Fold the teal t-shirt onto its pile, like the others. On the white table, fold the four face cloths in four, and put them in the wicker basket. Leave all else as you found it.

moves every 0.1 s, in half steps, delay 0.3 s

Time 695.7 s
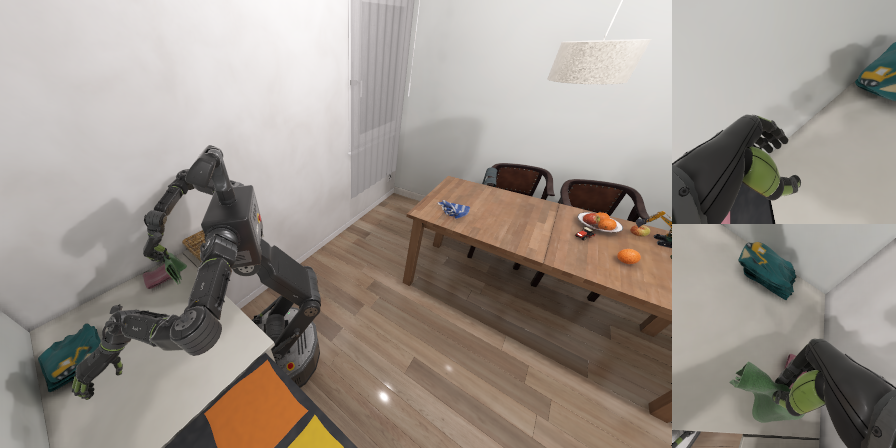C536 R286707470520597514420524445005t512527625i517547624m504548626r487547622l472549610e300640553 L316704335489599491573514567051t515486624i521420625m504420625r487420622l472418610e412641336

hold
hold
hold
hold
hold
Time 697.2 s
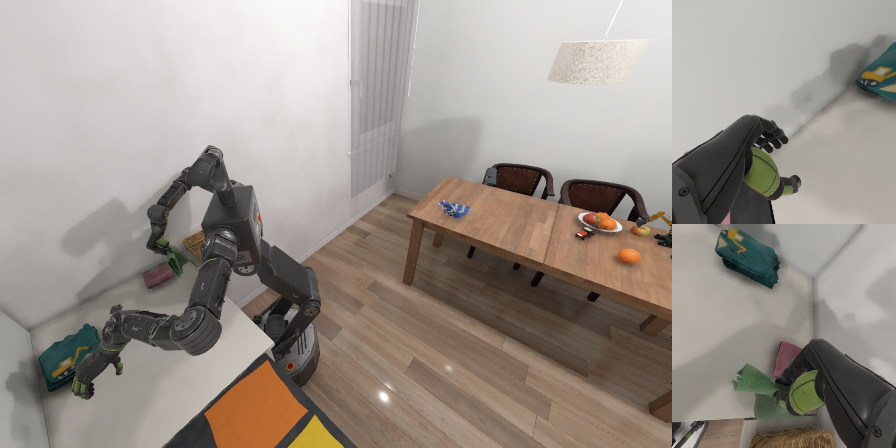C536 R286703480524596510412527460005t511528625i517547624m504548625r487547622l472549610e304639560 L316704335489599491573514566051t515486624i521420625m504420625r487420622l472418610e412641336

R503476562500528496500
R507480560500528496500
R511488557500528496500
R516494553500530496500
R519498550500530496500
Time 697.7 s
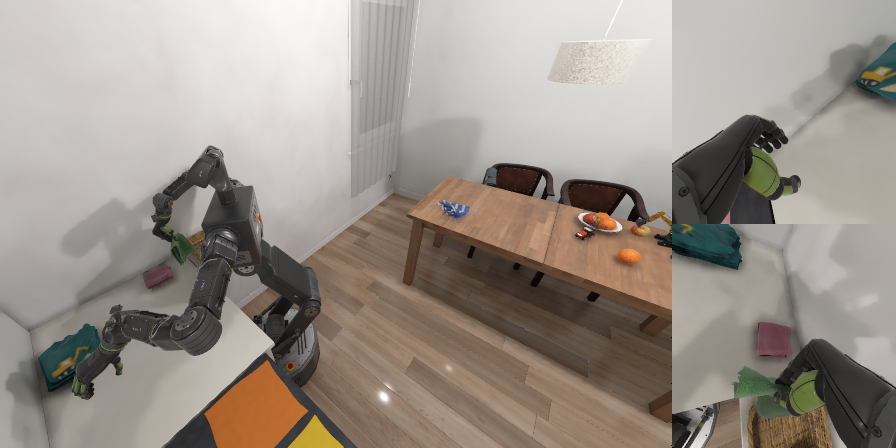C536 R286697496530595504406530485005t510528625i518546624m504548625r487548622l472549610e313636572 L316704335489599491573514567051t515486624i521420625m504420625r487420622l472418610e412641336

R521500551500528496500
R520500553500528496500
R518498552500528496500
R519498550500528496500
R521500551500528496500
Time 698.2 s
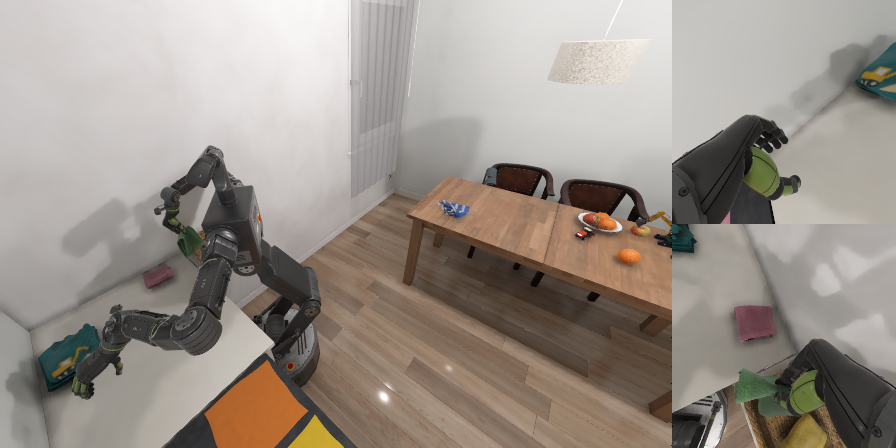C536 R291696510534594495407534510004t509528625i518546624m504548625r487548622l472549610e323638582 L316704335489599491573514567051t515486624i521420625m504420625r487420622l472418610e412641336

R521500551500530496500
R521498551500530496500
R519500550499528497500
R521506547498528496500
R527518537499528495500
